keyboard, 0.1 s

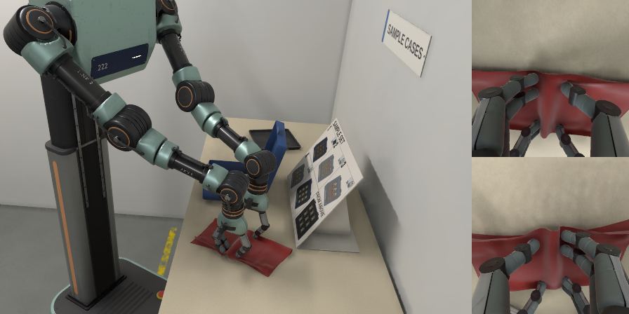R 33 826 964, 3 99 12, -85 -4 52, 29, tips 0 -24 145, 12 23 147, -12 21 147. L 85 825 1052, -8 100 -6, 86 3 -51, 31, tips 0 23 145, 12 -25 146, -12 -24 146. Base. Camera 845, 3 47 88, 100 -5 0

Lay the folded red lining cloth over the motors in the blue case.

R> x9 thumb 0 1 0 index 0 -1 0 middle 0 -2 0 L> x8 thumb 0 -1 0 index 0 1 0 middle 0 1 0
